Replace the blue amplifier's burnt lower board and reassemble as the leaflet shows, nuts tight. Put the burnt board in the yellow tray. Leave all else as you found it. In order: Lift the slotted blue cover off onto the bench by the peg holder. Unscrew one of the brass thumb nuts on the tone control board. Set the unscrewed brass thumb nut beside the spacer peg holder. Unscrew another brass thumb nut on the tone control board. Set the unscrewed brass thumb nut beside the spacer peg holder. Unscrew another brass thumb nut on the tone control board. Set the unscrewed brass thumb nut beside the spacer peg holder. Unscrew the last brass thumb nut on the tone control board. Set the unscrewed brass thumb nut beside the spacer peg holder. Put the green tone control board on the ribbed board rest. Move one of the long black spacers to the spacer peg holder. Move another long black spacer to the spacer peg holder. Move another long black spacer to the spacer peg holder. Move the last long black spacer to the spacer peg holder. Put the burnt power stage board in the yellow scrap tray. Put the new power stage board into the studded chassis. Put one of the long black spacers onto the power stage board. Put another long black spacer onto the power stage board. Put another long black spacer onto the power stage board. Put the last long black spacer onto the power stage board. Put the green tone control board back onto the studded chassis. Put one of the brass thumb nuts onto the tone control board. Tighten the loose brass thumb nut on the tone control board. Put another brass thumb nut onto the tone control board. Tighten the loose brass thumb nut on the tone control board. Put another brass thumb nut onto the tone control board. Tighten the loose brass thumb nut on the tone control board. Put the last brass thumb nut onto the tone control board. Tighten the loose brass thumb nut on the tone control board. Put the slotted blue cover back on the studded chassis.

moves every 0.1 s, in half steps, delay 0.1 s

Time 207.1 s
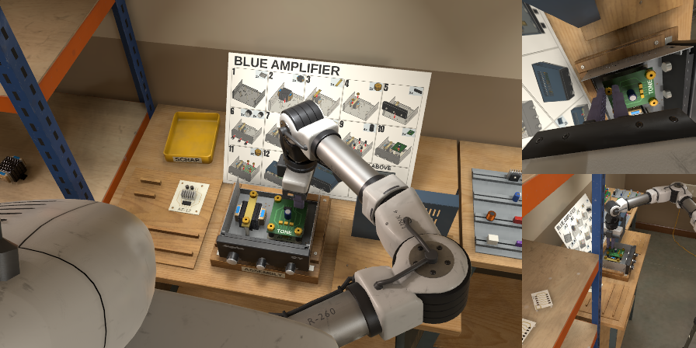C551 R510720414500600500472500404013e547650332

R500500500500382498500
R500500500500382498500
R500500500500380500500
R500500500500380500500
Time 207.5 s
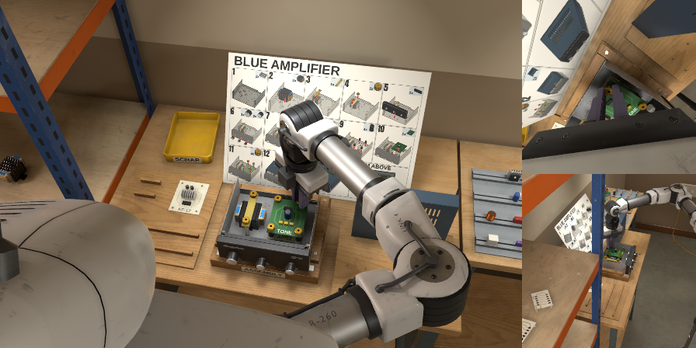C551 R510720414500600500557500418013e548652332

R500500500500382500500e502514498
R500500500500388500510
R500500500500422500500
hold
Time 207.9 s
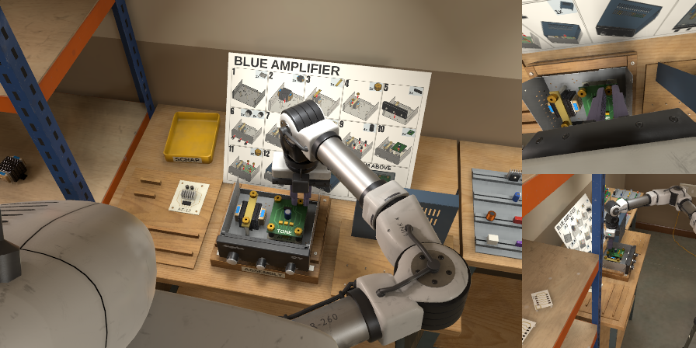C551 R510720414500600500600500499013e548655332

R500500500500536500500
R500500500500592500500
R500500500500616500500
R500500500500618500500
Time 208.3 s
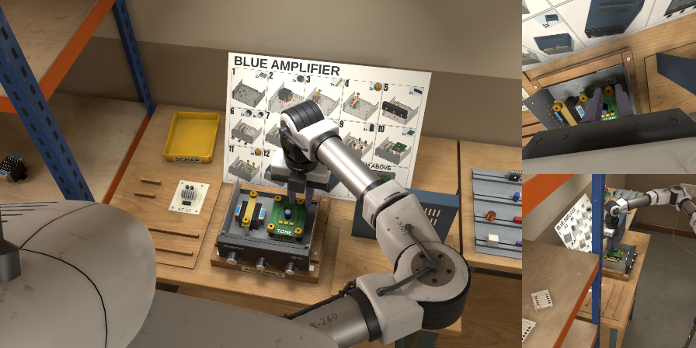C551 R510720414500600500593500462023e548654332

R500500500500618500500
R500500500500620502500e500494498
R500500500500620502500
R500500500500620500500
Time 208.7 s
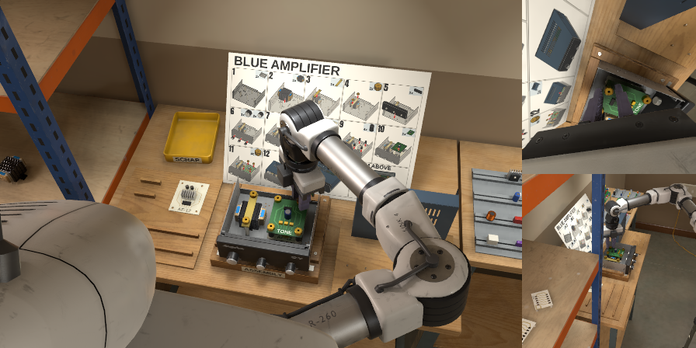C551 R510720414500600500528500404023e547652332

R500500500500620500500
R500500500500620500500
R500500500500618502500e500496498
R500500500500618502500
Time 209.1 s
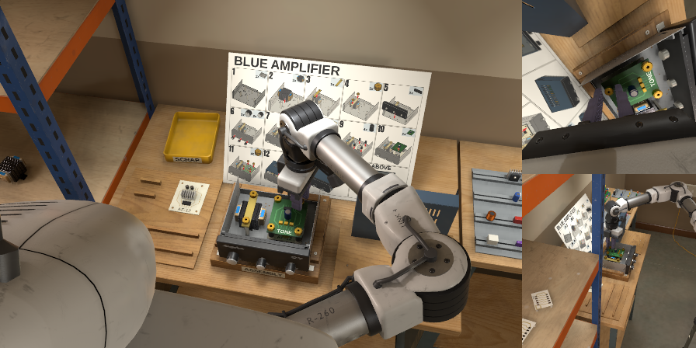C551 R510720414500600500443500418023e547649332

R500500500500620500500
R500500500500620500500
R500498500500618500500
R500500500500620502500
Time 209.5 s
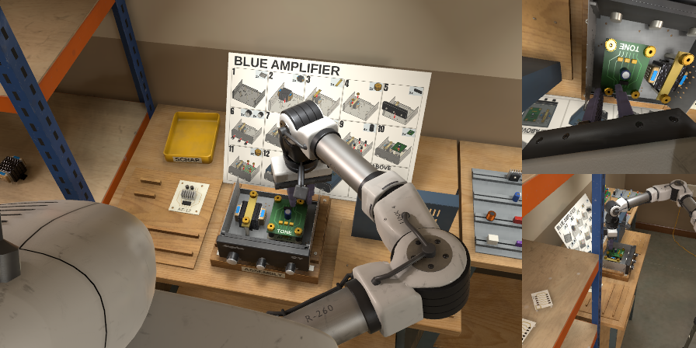C551 R510720414500600500401500483023e547647332

R500500500500620502500
R500500500500618500500
R500500500500618500500
R500500500500620502500
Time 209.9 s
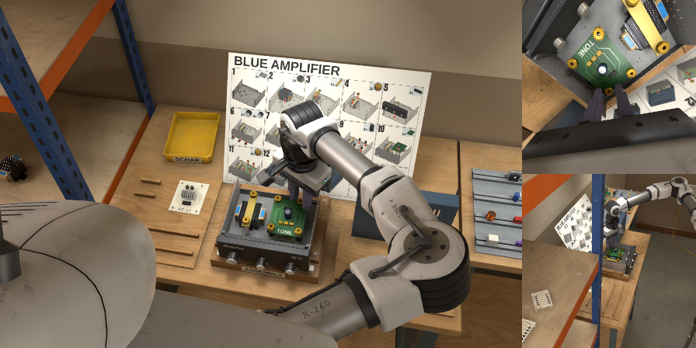C551 R510720414500600500433500574023e546643333

R500500500500620502500
R500500500498620500500
R498500500498618500500e492482508
R500498500500612500484
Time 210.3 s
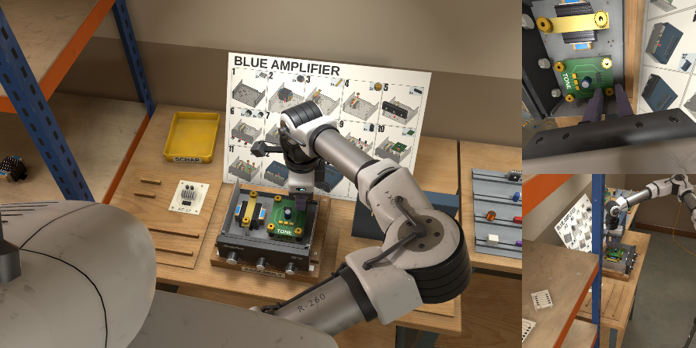C551 R510720414500600500517500599023e544638333

R500500500500578502500
R500500500
R500500500500464500500
R500500500500408498500
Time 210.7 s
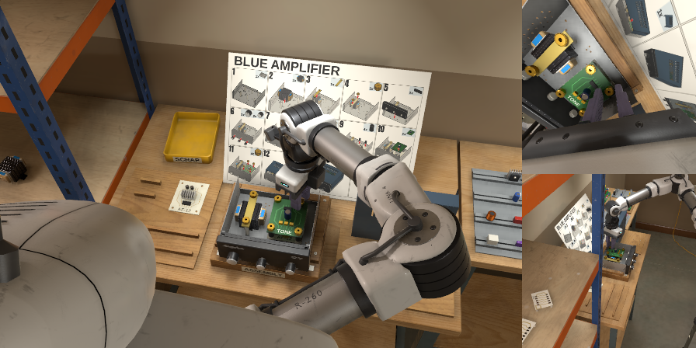C551 R510720414500600500555500583019e543635334

R500500500500384498500
R500500500500382500500
R500500500500382500500
R500500500502380500500
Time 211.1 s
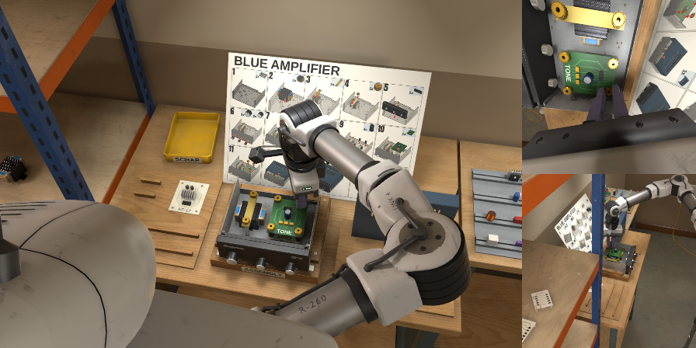C551 R510720414500600500474500597013e544639333

R500500500502380500500
R500500500500380500500
R500500500500380500500
R500500500502380500500
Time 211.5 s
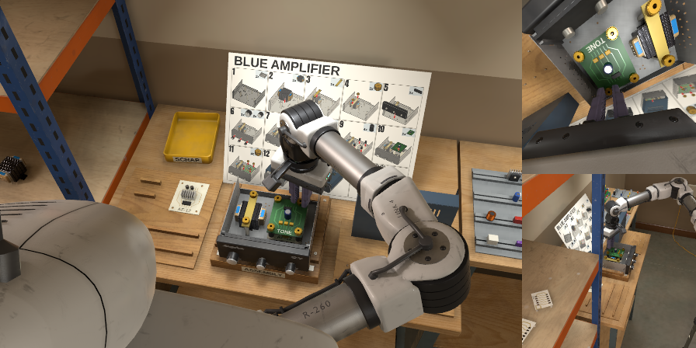C551 R510720414500600500408500539013e546644333

R500500500502382500500
R500500500500382500500
R500500500500380498500
R500500500500380498500
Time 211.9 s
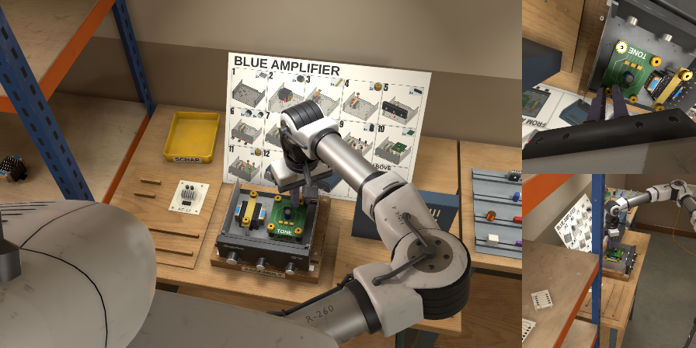C551 R510720414500600500407500463013e547647332

R500500500500380500500
R500500500500380500500
R500500500500382500500
R500500500500382500500
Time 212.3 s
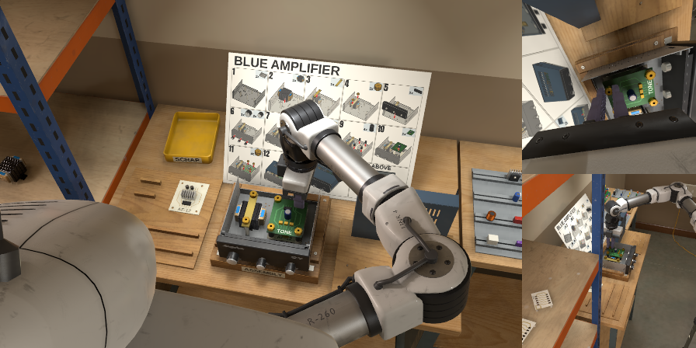C551 R511720414500600500483500402013e547650332

R500500500500380500500
R500500500500380500500
R500500500502380500500
R500500500502382500500
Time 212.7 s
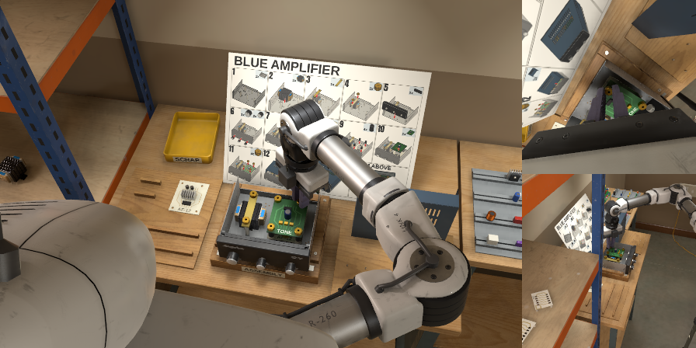C551 R510720414500600500557500418013e548652332

R500500500500382500500e502518500
R500500500500388498510
R500500500500422498509
R500500500500462500500
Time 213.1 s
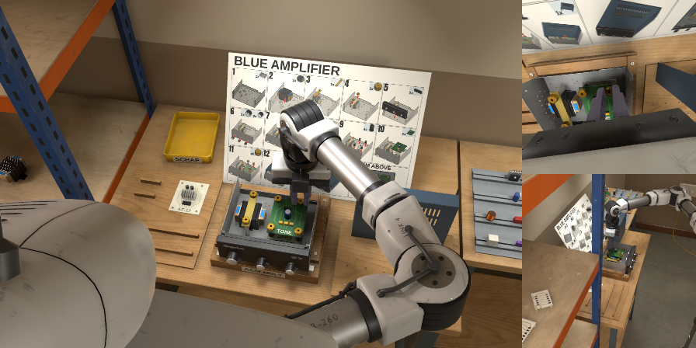C551 R510720414500600500600500499013e548655332

R500500500500486500500
hold
hold
hold
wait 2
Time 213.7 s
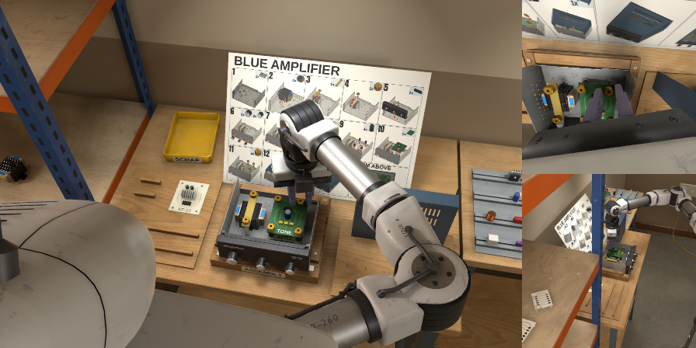C551 R510720414500600500600500509022e548656332

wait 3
R500500500500550500500
R500500500500600502500
R500500500500618502500
R502500500500618500500
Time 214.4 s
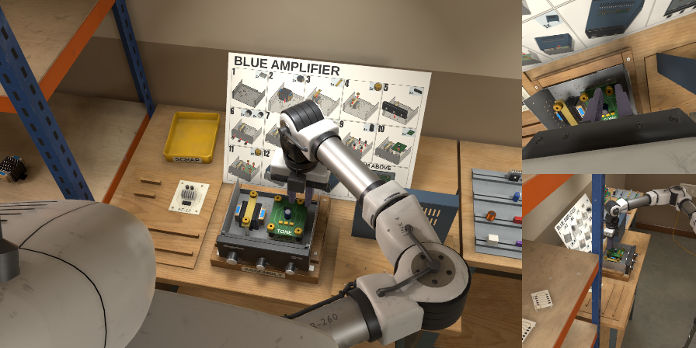C551 R510720414500600500593500462022e548655332

R500500502500618500500
R500500500500620502500
R500500500500620502500
R500500500500620502500
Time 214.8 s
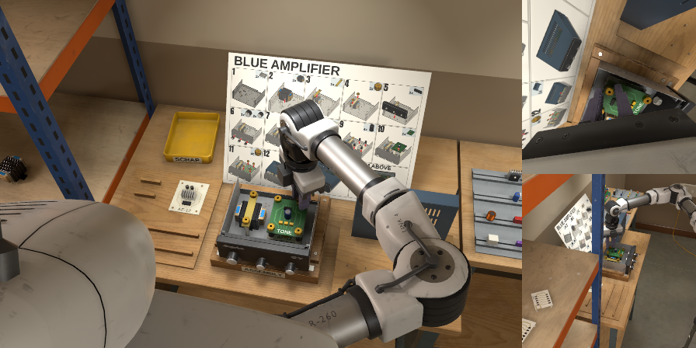C551 R510720414500600500539500408022e548652332

R500500500500618500500
R500500500500618500500
R498500500500620502500
R500500500500620502500e498494502
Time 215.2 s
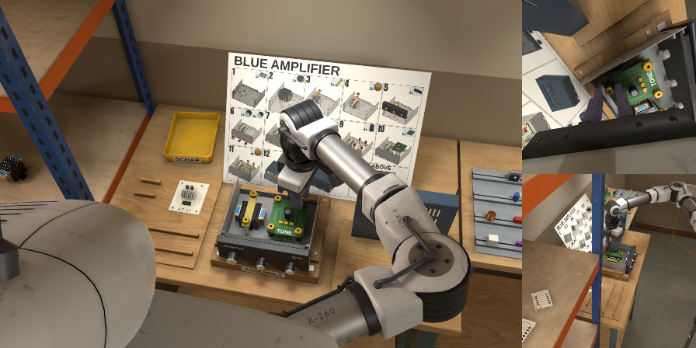C551 R511720414500600500452500412022e547650332

R502500500500620500500
R500500500500618500500
R498500500500618502500
R500500500500620502500
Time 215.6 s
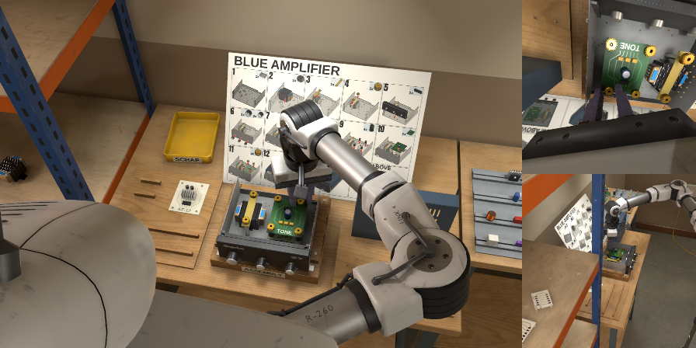C551 R510720414500600500400500494022e547647333

R502500500498620500500
R500500500498618500500
R498500500500618500500
R500500498500620500500
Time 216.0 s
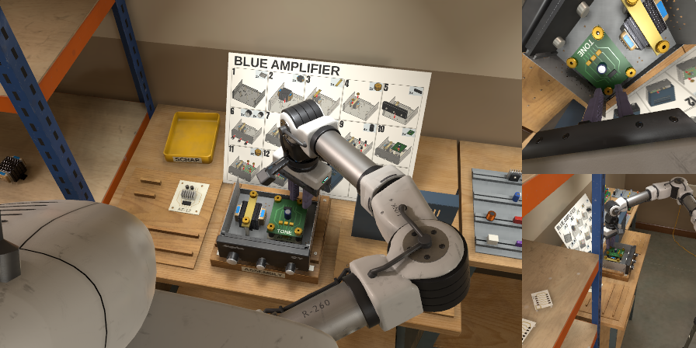C551 R511720414500600500425500566022e545643333

R500500500500620502500e496486500
R500500500500620502500
R500500500500620500500
R500498500500612500485
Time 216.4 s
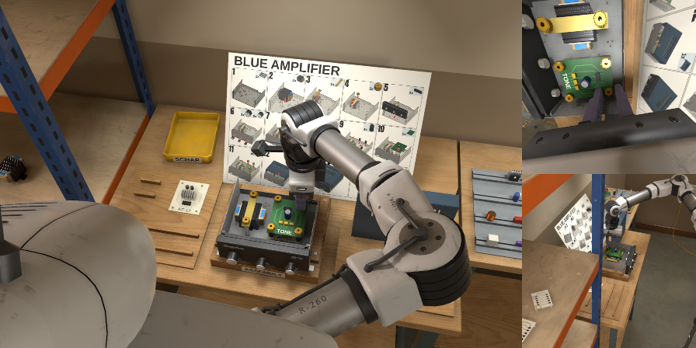C551 R511720414500600500517500599022e544639333

R500498500500576500500
R500500500
R500500500500464500500
R500500500500410500500
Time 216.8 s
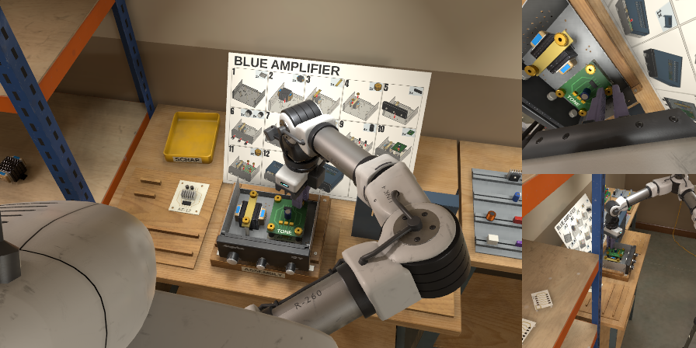C551 R510720414500600500555500584014e543635334

R500500500500386500500
R500500500500380500500
R500500500500380500500
R500500500500380500500
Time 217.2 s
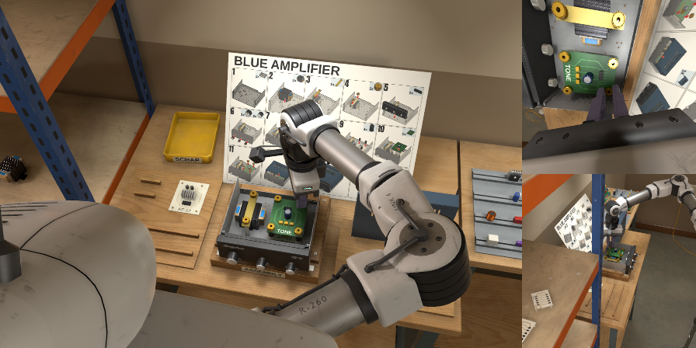C551 R510720414500600500474500596014e544640333

R500500500502380498500
R500500500502380498500e506526500
R500500500500382500500
R500500502500382500500
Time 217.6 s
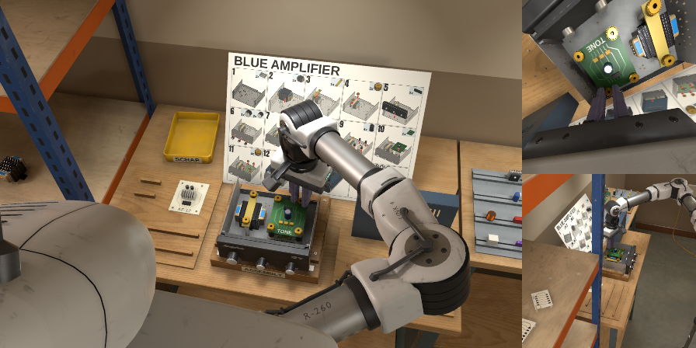C551 R510720414500600500408500539014e546644333

R500500502500380500500
R500500500502380500500
R500500500502380500500
R500500500500380500500
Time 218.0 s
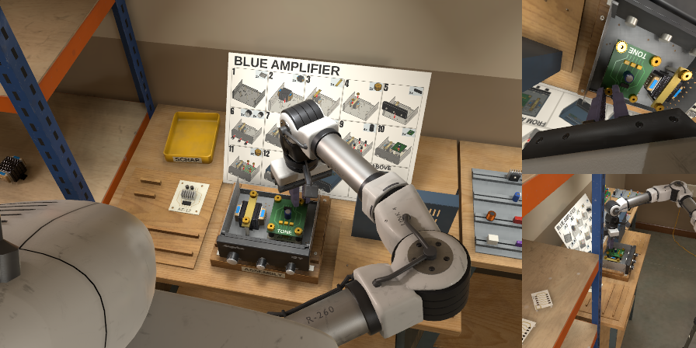C551 R510720414500600500412500452014e547648332

R500500500500382498500
R500500500500382498500
R500500500500380500500
R500500500500380500500
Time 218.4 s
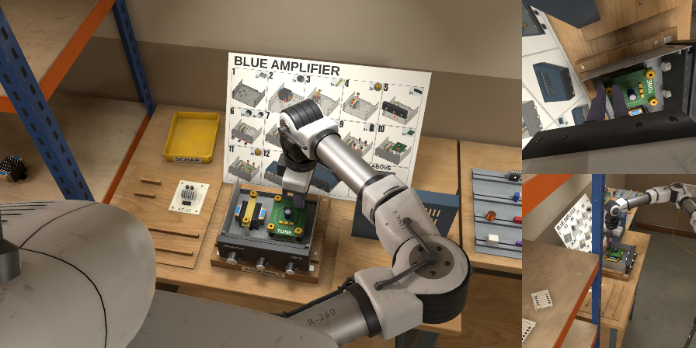C551 R510720414500600500471500404014e547651332

R500500500502380500500
R500500500502380500500
R500500500500382500500
R500500500500382500500
